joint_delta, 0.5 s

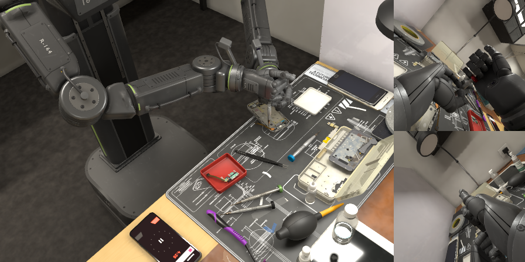R joints 50 9 -89 84 135 49 9, 552 166 159, 40 92 -3, 92 -40 0, 0, tips 46 84 66, 19 39 47, 4 37 44, -10 35 39, -24 37 53. L joints 23 44 -60 90 61 22 74, 532 106 86, 30 -95 1, -95 -30 -1, 0, tips 15 -29 90, 16 -44 92, 5 -38 53, -8 -36 47, -18 -35 43. Torso joints 704. Base. Camera 937 -415 763, -53 39 -75, 69 72 -11

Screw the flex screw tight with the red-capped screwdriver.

R499498501498497500503500t500500500i500501499m500502499r500501500l500500499 L578525402471427537623500t499494498i502508495r500500500l500500500 B500500500
